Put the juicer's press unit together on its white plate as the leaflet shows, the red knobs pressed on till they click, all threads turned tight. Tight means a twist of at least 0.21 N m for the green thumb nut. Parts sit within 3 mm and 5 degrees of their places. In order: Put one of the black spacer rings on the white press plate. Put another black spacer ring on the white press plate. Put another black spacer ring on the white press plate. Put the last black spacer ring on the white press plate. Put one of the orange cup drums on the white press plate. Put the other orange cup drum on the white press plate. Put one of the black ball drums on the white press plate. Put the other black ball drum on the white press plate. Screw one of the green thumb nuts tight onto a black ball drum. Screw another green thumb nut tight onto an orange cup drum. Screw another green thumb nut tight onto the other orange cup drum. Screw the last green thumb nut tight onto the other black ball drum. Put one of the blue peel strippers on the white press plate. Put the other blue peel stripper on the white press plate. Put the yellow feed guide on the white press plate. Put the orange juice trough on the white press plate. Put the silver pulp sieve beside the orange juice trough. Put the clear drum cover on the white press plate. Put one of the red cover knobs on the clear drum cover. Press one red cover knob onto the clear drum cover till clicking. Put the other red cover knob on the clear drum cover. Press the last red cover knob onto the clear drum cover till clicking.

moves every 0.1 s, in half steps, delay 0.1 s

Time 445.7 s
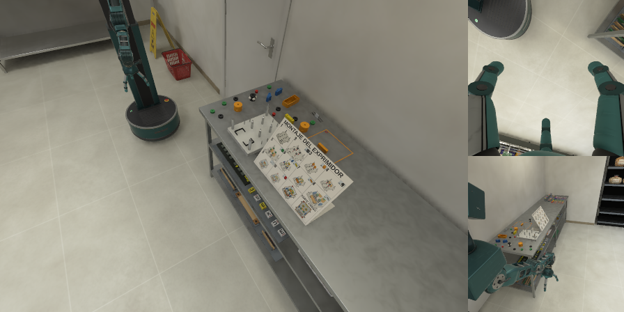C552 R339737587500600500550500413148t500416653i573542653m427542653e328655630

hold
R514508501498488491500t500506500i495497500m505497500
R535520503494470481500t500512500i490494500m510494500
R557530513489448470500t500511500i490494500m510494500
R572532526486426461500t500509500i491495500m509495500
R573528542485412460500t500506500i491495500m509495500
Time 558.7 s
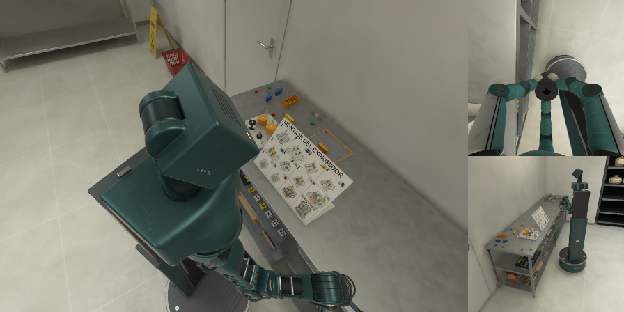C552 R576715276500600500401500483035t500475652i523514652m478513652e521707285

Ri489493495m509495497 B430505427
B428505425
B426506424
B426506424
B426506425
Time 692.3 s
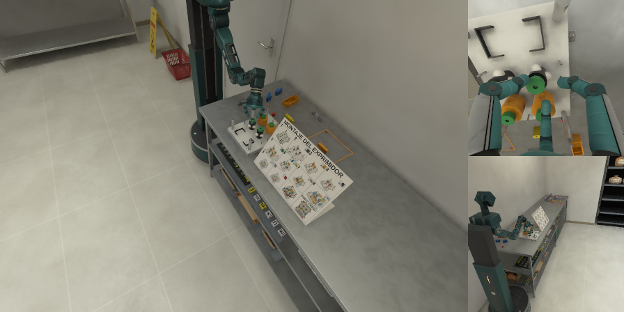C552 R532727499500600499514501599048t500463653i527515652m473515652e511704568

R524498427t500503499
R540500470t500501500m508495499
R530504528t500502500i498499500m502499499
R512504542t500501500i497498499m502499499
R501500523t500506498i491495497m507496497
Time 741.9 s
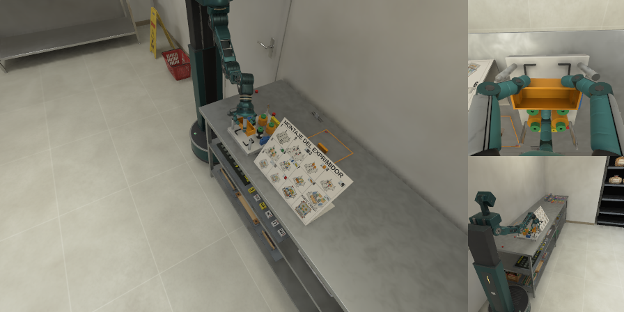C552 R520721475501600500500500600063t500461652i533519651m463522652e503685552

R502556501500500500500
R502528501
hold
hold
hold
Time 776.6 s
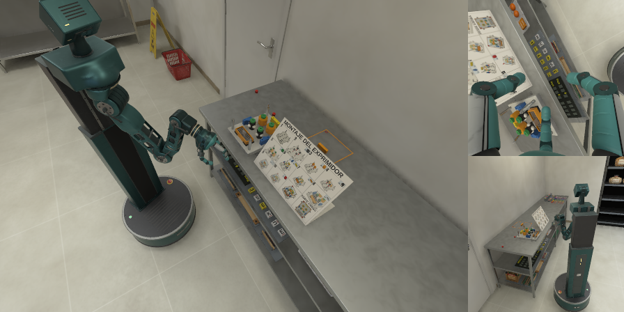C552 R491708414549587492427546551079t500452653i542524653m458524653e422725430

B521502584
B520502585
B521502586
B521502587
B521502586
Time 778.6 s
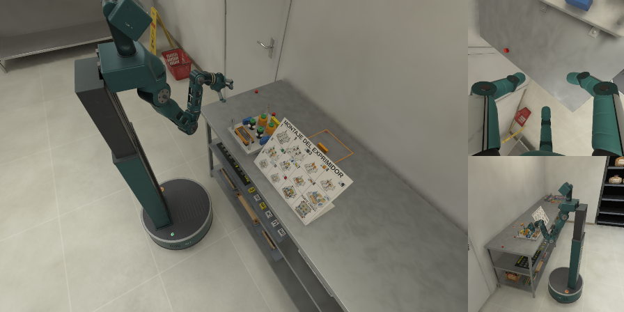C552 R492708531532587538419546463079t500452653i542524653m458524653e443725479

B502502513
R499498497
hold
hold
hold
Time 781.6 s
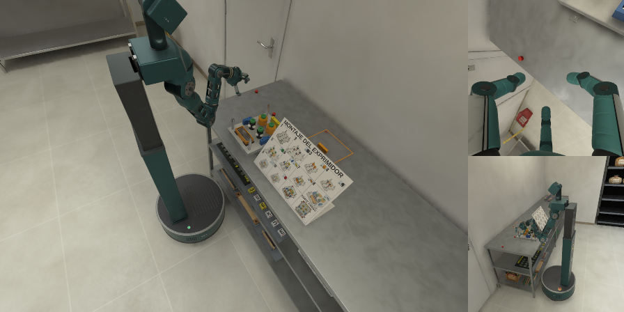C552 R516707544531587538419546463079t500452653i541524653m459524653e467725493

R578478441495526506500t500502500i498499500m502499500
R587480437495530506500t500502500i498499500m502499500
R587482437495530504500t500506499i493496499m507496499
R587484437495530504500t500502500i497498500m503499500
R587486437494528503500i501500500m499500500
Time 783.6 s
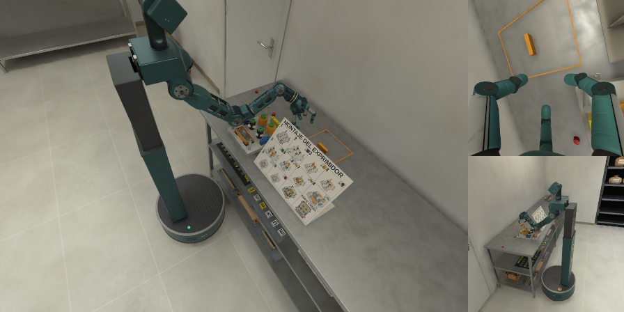C552 R604717478543589487416545531070t500457652i538522652m462522652e508706478

R564552455494512495500
R552544466494508495500
R537530477496506495500
R518516491
hold
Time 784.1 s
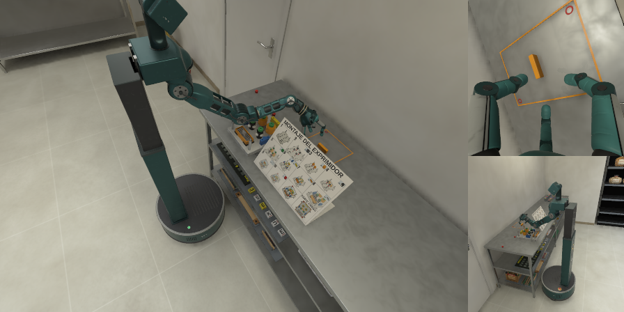C552 R618728468545587479421549536070t500457652i538522652m462522652e514699475

R499500502
hold
hold
R500510500e498512499
R500526500e498528499
R500540500e498542499
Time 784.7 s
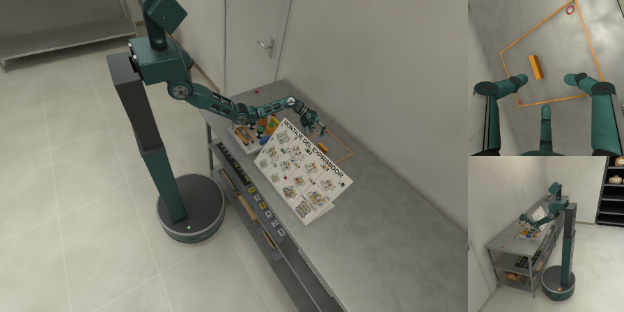C552 R618729469545587479421550536070t500457652i538522652m462522652e514700475

R500544500e500546500
R500536500e500540500
R500520500
hold
hold
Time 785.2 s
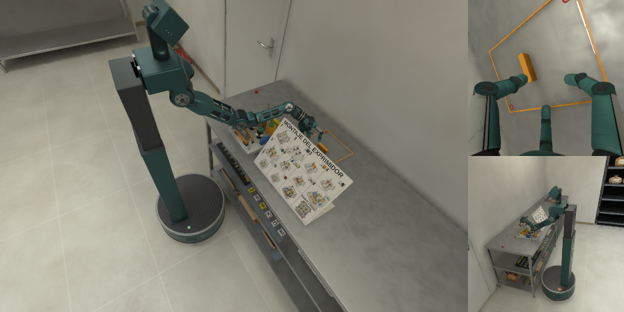C552 R618738469545587479421550536070t500457652i538522652m462522652e514709475

hold
hold
R500504500
R498516499501500498500
R496526498
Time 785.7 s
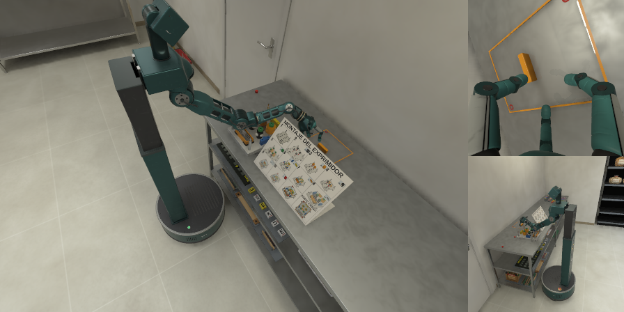C552 R618739469545587479421550536070t500457652i538522652m462522652e514709475

R496532498
R500528500
R500526500
R500520500
R497520501
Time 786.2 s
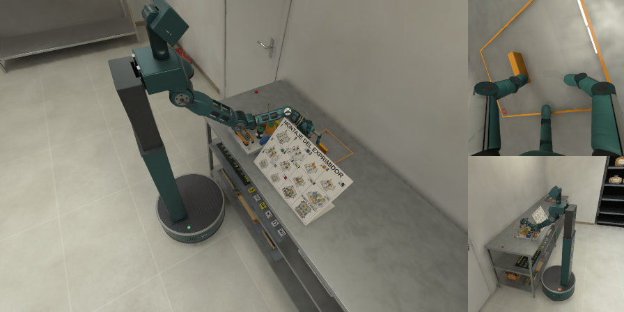C552 R618745468546586479422551536070t500457652i537521652m462522652e513711474

R499524502
R502524510
R506524519
R510522532i502501502m499501501
R514522543
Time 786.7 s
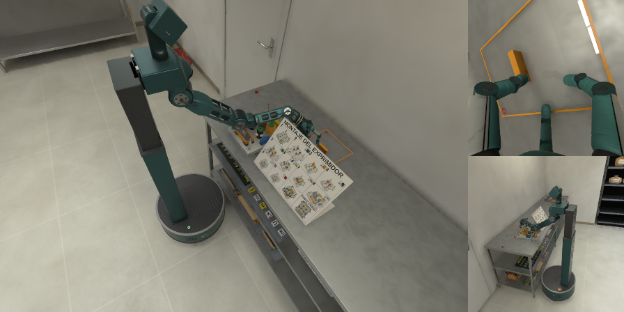C552 R618745470546586479422551535067t500457652i536521651m465520651e514710475

R513522549m496502501
R513522549i503502502m495503501
R509522548i503502502m494504502
R506522541i503502503m493504502
R503522529m492504502
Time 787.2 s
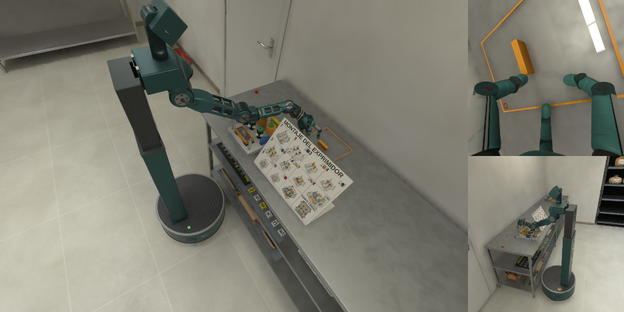C552 R621745480546586478421551535066t500457652i536521652m466520652e518702481

Ri504502502m492505502
Ri504502502m491505502
hold
R499524506m490506501
R499514502
R496504498i504502501m489506501
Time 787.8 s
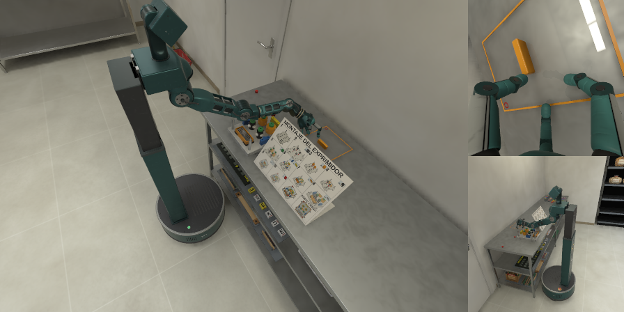C552 R622745482546586479422551535067t500457652i537521653m465520653e519700483

R496496491
R494488481501500503500m498501500
R489488460i503502500m505497499
R485496447503500504500i499499499m506496499
R486510454i497499498m505497499
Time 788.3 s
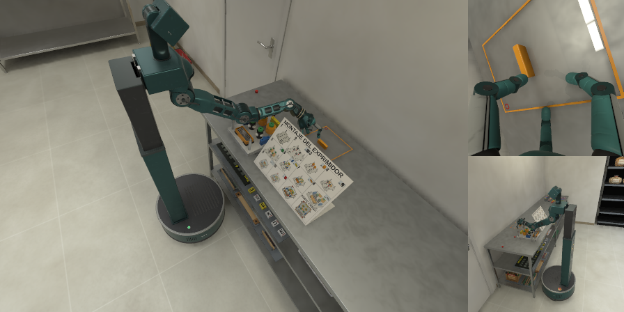C552 R620743478545587480421549536076t500457652i540523654m457525653e517704480

R492518471
R496524487
R500522496
R498528499501500503500i501500501
R500534500m500500501
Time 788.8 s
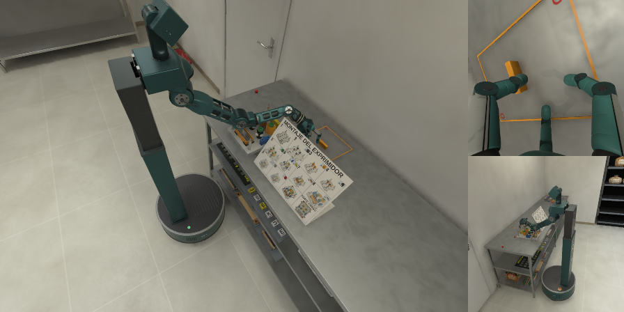C552 R618745471545587481420549536069t500457652i537521651m462522652e515708475

R504534505
R510534512i502501502
R512534520
R514534525i502501503m498501502
R512534529m496502502
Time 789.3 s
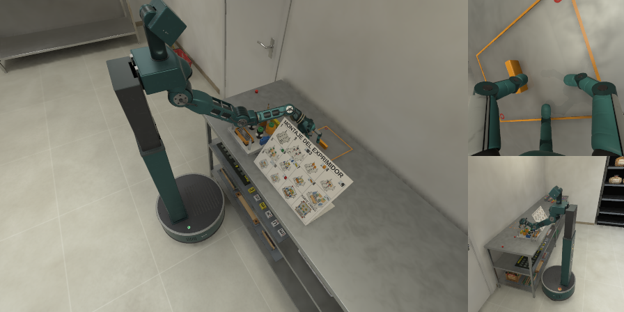C552 R619746472543588480420548536067t500457652i537521651m466520652e517705476

R508534529m494503502
R504534522i502501503m493504502
Rm492505502
R500534513i503502503m491505502
Rm491505501
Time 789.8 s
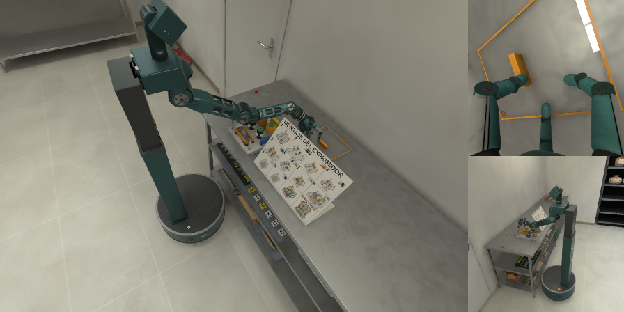C552 R621745475543588479420548535067t500457652i537521652m466519652e519701479

R500534509m490506501
R501526503504502497500
R500520500m491505501
R502518513502500496500m492505501
R505518530
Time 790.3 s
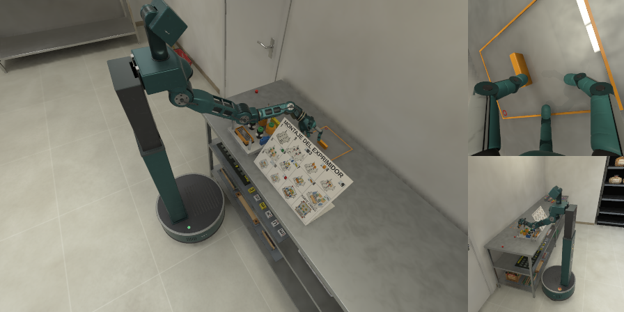C552 R621745476544587479420549536071t500457652i538522653m462522653e518702479

R506520544i502501501
R505520546501500498500i501501500
R503520533m496502501
R501520519503500499500
hold
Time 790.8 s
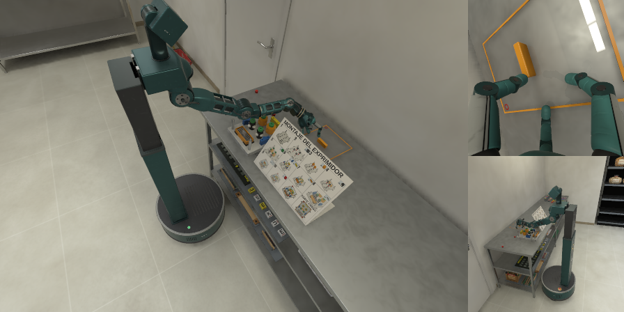C552 R622745483546586478421551535072t500457652i539522653m461522653e519698483

hold
R501520516500500496500i499500500m495503500
R501520528497500492500m496503500
R499518536498500490500
R496518538497500492500m495503501
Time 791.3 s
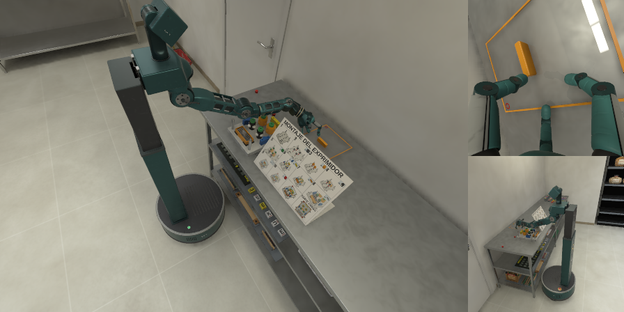C552 R623745486549584477423554534070t500457652i538522652m463522652e519698484

R490518540499500497500
R482518543504500502500
R478518543503500506500
R475518543504498509500
R477518540504498509500m494504501
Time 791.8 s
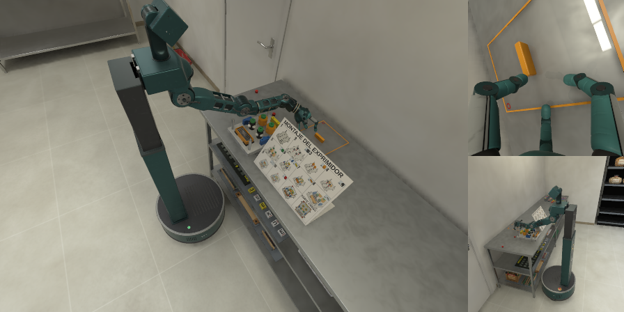C552 R620745495550584477424555535068t500457652i536521652m463521652e517698489

R480518535504500509500
R487518525i503502500
Rm493504501
hold
hold
R490516515501500503500i504502501
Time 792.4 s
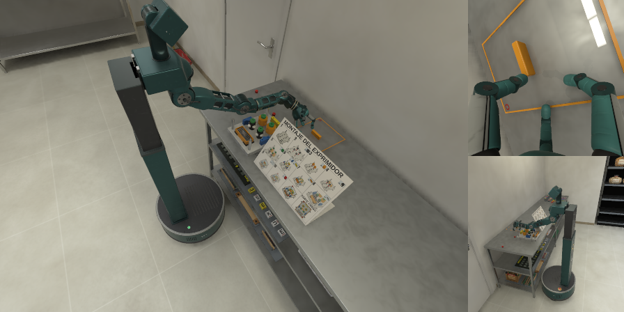C552 R617745500547586479422551536068t500457652i536521652m464521652e516698492

R483518527502500505500
R476518542503500508500i504502502m492505502
R471518548503500508500i504503502
R466518552i505503502m491505502
R463518557502498505500m491505501
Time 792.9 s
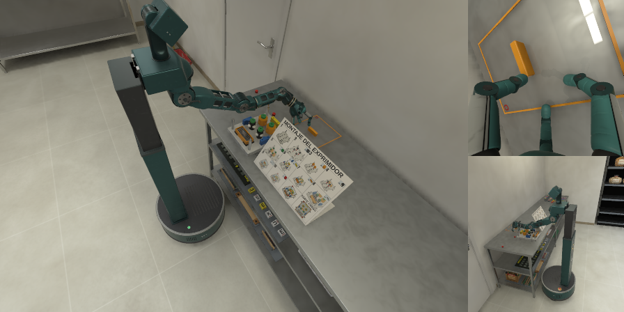C552 R612745507543588481420548537068t500457652i536521652m464521653e515697495

R462518559
R461518558499500502500i506503501
R461518558498500499500m490506501
R463518557i507504501
R465518554498500499500
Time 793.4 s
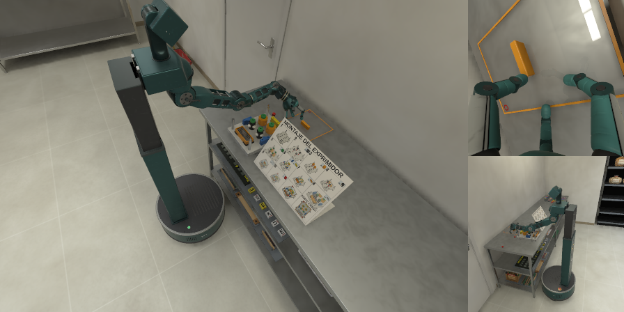C552 R603745521543588481420548536068t500457652i536521652m464521653e510699502

R468518549499500497500
R475518539
R482518529i508504502m489506501
R490518520499500502500
Ri508505502
